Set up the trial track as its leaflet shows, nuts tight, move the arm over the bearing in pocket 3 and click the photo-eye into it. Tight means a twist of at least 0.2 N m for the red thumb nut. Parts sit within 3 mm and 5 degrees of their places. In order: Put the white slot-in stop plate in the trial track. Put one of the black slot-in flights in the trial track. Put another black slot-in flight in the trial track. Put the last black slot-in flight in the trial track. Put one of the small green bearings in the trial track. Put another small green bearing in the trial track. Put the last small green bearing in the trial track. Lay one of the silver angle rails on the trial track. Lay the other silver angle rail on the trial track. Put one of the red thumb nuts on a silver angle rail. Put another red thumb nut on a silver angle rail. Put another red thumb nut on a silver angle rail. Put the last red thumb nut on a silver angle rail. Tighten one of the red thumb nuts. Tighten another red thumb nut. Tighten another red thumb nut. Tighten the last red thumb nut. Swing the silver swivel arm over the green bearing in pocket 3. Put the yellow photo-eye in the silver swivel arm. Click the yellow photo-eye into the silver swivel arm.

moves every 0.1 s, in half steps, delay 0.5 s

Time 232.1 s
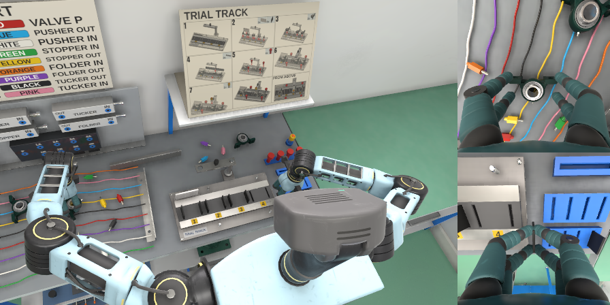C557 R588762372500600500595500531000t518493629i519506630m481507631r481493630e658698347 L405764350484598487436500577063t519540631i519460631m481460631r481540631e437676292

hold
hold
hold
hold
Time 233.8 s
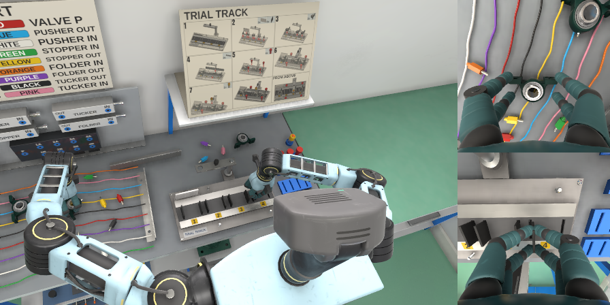C557 R567762371500600500595500531000t518493629i519506630m481507631r481494630e642706354 L405764349484598487436500577063t519540631i519460631m481460631r481540631e437676292

R502514499
R502516499
hold
hold
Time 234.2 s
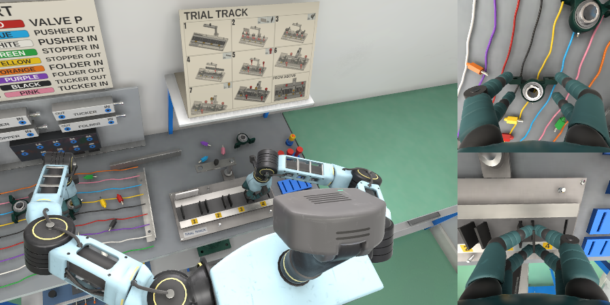C557 R565763370503600501595497531000t518493629i519506630m481507631r481494630e639707355 L405764350484598487436500577063t519540631i519460631m481460631r481540631e437676292

hold
Rt501522486m500463469
hold
hold
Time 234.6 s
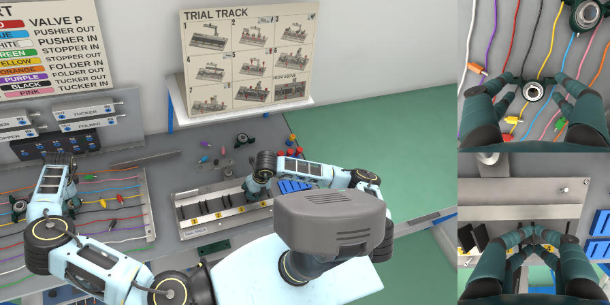C557 R565765370503600501595497531000t518493629i519506630m481507631r481494630e639707354 L405764349484598487436500577063t519540631i519460631m481460631r481540631e437676292

Rt500512494i500479488m500478487r500521488
Rt499500500i500501500m500500501r500501500
Rt500498500i500502500m500502500r500498500
Rt500496500i500504500m500504500r500496500
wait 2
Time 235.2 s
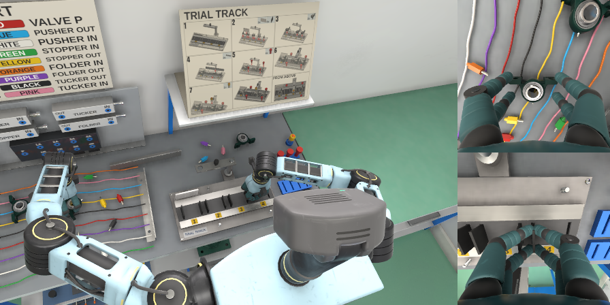C557 R565766370503600501595497531000t519493629i519507631m481507631r481493630e639707354 L405764349484598487436500577063t519540631i519460631m481460631r481540631e437676292

R501500497
hold
Rr500498500
Rt500498500
